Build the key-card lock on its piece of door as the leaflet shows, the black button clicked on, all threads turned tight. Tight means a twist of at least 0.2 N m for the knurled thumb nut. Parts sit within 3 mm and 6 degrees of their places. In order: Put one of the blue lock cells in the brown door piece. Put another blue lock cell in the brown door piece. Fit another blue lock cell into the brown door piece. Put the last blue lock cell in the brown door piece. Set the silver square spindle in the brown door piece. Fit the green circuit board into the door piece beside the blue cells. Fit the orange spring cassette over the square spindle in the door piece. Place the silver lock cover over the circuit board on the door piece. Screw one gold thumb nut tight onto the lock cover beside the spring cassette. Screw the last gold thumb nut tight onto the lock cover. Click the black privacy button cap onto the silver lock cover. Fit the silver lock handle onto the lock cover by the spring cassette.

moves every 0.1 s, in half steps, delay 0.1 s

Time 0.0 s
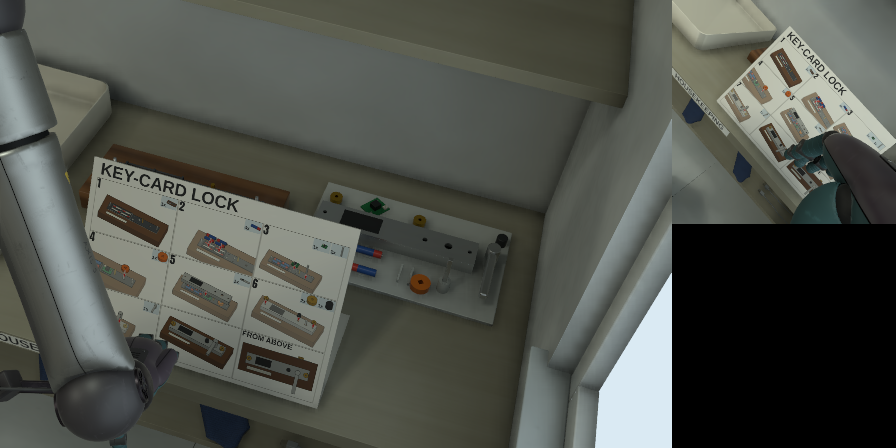C546 R459713379500600500501500600096t515488623i521606624m504606625r487607622l472604602e435590393

hold
Rm500498500
Ri498500500m500481499r500489501l500498501
Ri496500500m500456485r500458494l502476507
Ri495500500m502445462r502437467l506446496
Rm502459456r503450448l507439468
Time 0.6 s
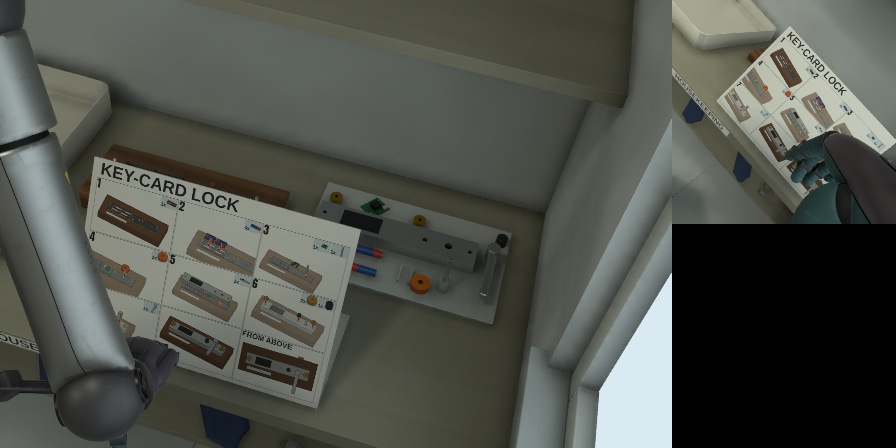C546 R459713379500600500501500600086t515488623i518605624m504572617r487577620l473589608e435590393

Ri498500500m502483469r502477457l505462455
R498500501l501489465
Rm500499494l500500486
Rm500500496r500500498l500502495
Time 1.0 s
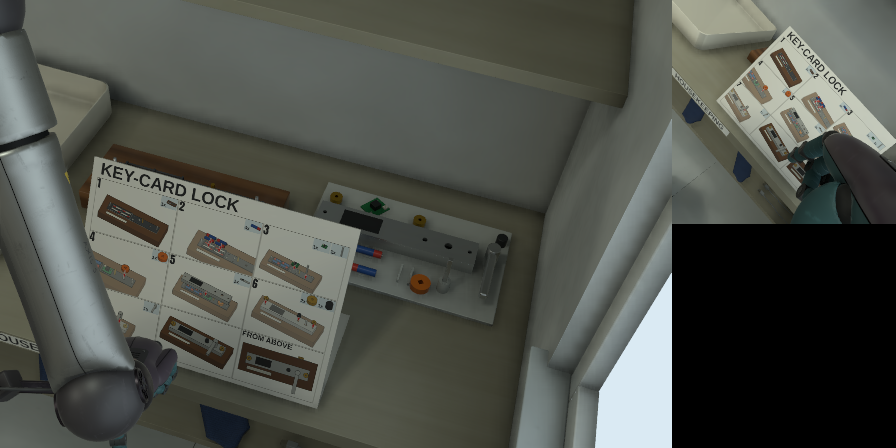C546 R459713379500600500501500600072t515488623i516605624m506544578r490539571l478538564e435590393

Rr500500498l500501497 B503498496
Rr500500498 B509494484
Rr500500498l501500499 B519488468
R502500503l501500499 B528481453
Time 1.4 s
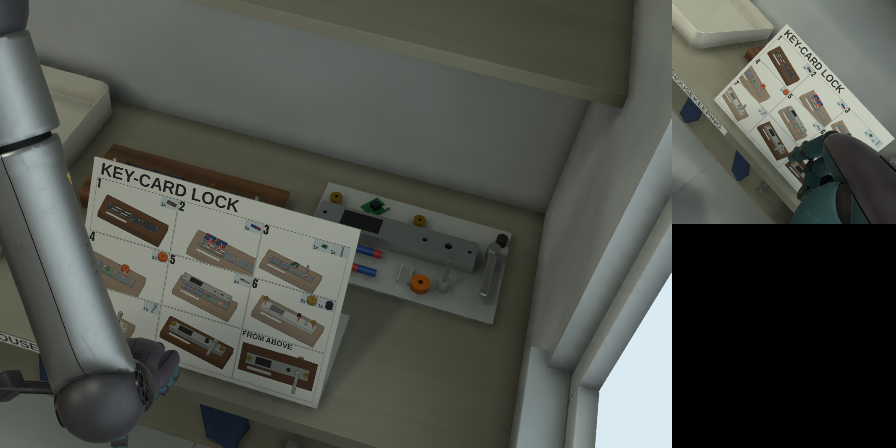C546 R461713379500600500504500600072t515488623i515605624m506544575r490539568l478539561e436590394

B536475441
Rr500501499 B540471431
B543469426
Rr500501499 B543469425
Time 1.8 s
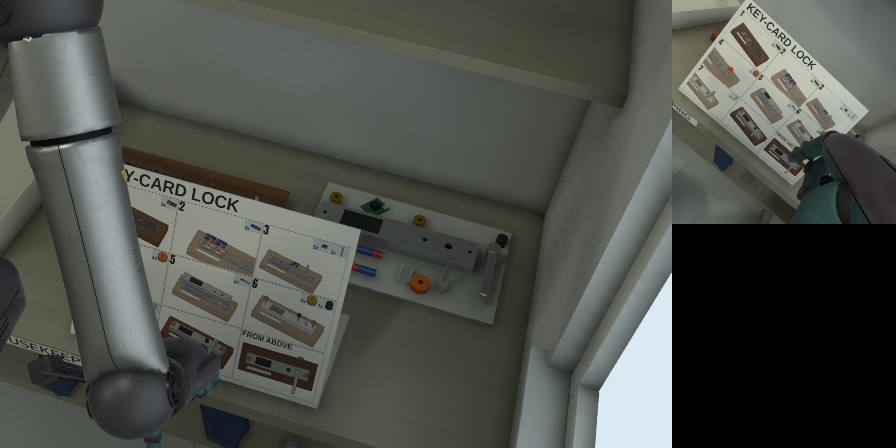C546 R473713380500600500521500598072t515488623i515605624m506544575r490540567l479539560e450590398

B542470428
B538473434
B532478444
B524483458
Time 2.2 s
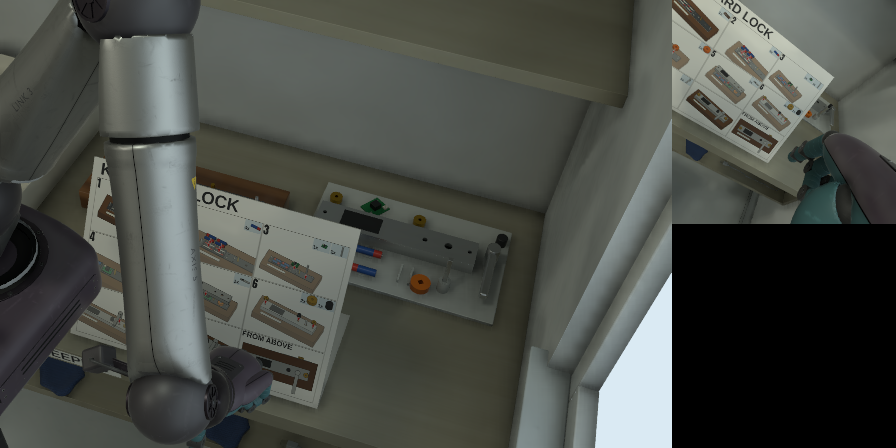C546 R487713378500600500540500592072t515488623i515605624m506544575r490540567l479539560e468590400

B515490473
hold
hold
hold
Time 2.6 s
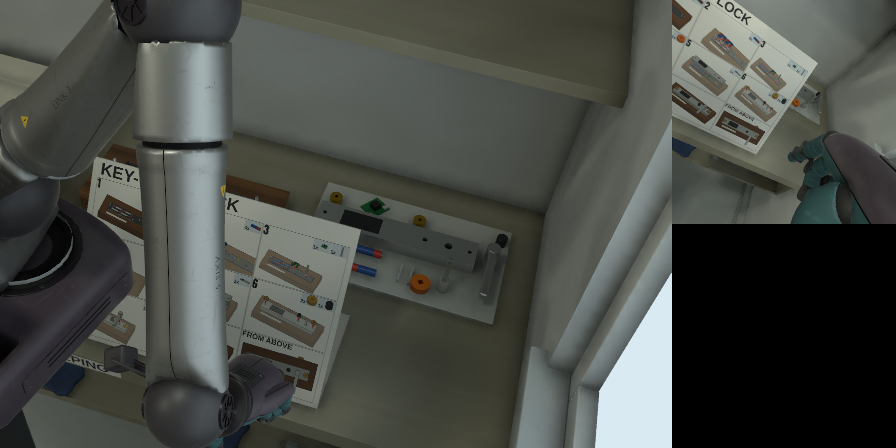C546 R491713377500600500546500589072t515488623i515605624m506544575r490540567l479539560e476590400

hold
hold
hold
hold
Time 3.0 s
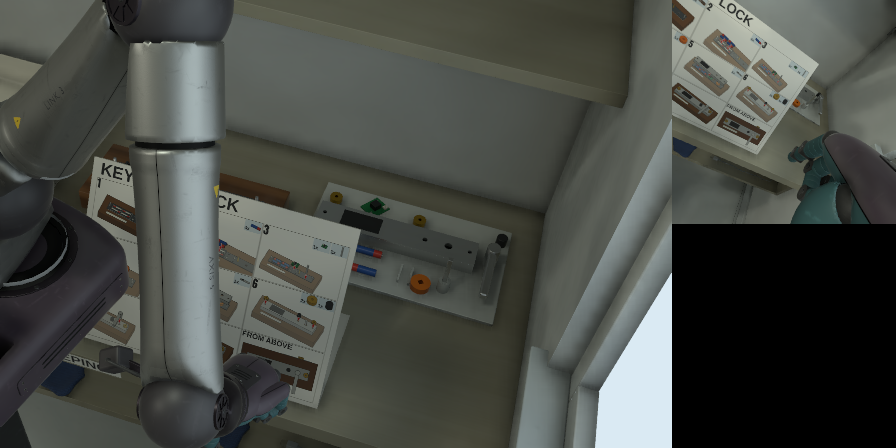C546 R491713376500600500546500589072t515488623i515605624m506544575r490540567l479539560e475590400

hold
hold
R499508502e500508500
R499520502e500522500
R499538502e500538500
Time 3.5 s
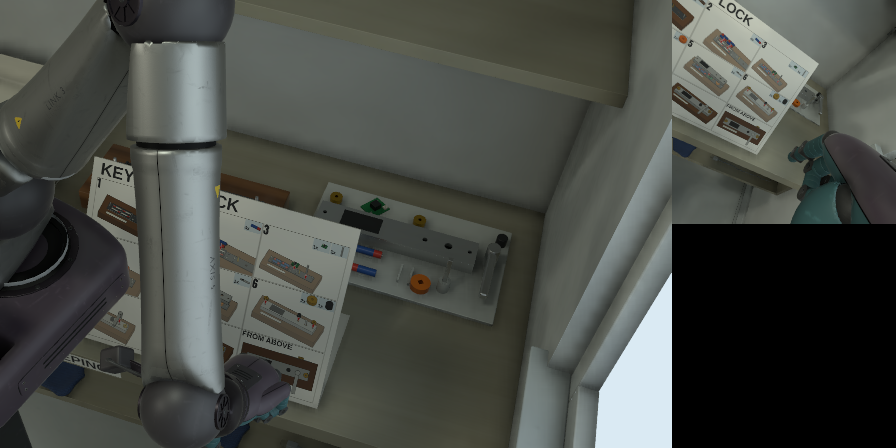C546 R491713376500600500546500589072t515488623i515605624m506544575r490540567l479539560e475590400

R498554499e504554497
R498568499e510566494
R498568499e507566495
R499564502e504562497
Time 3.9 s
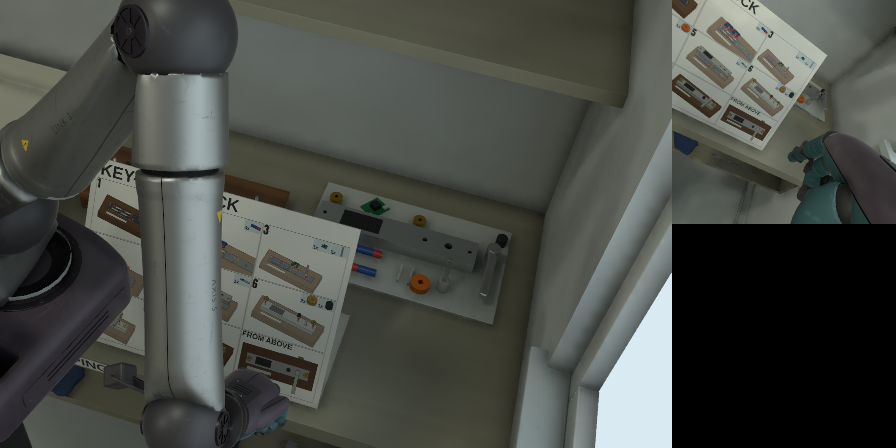C546 R491722376500600500546500589072t515488623i515605624m506544575r490540567l479539560e476597399

R499558502e500558500
R499556502e500556500
R499556502e500556500
R499554502e499556502
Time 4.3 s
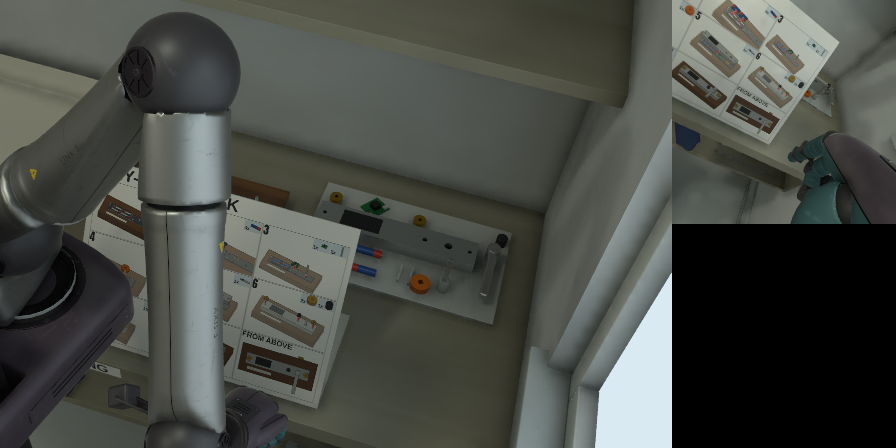C546 R491731376500600500546500589072t515488623i515605624m506544575r490540567l479539560e477607399

R497554501e497556501
R497556501e497556501
R498558499e500558500
R500554500e496556503
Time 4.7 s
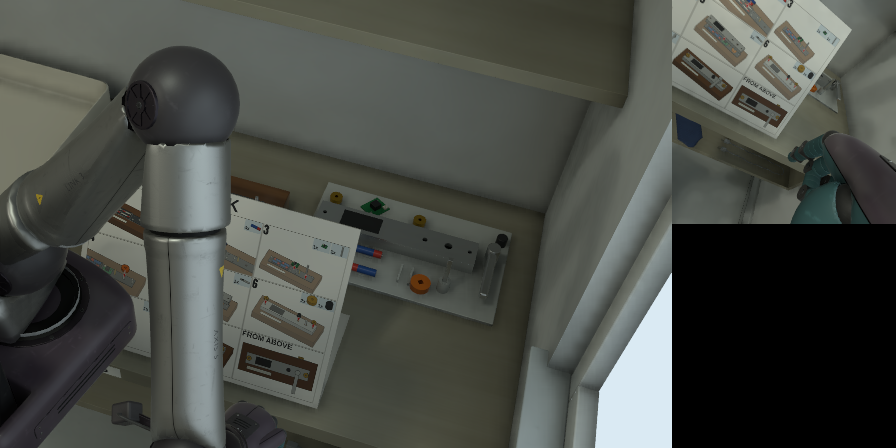C546 R491740376500600500546500589072t515488623i515605624m506544575r490540567l479539560e477615399

R500542500e490548506
hold
hold
hold
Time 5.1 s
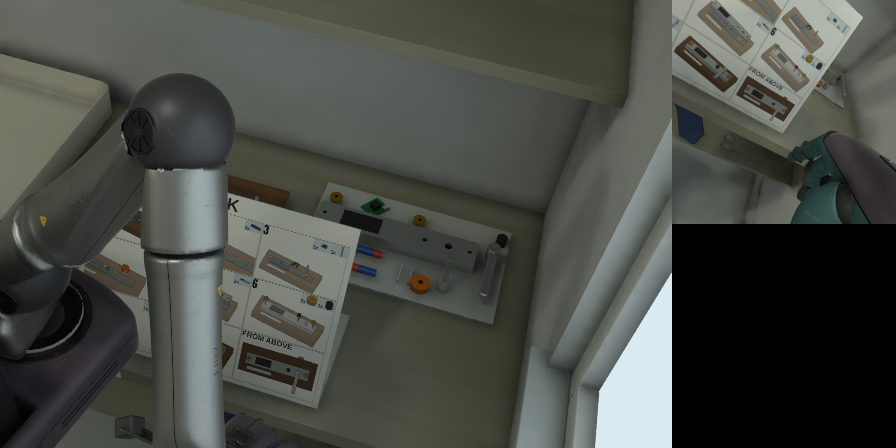C546 R491746376500600500546500589072t515488623i515605624m506544575r490540567l479539560e476623400

hold
R514500512500514500500t500504501i500496501
R533496527500528500500t500512501i500489501
R557492547500548500500t500512501i500487501
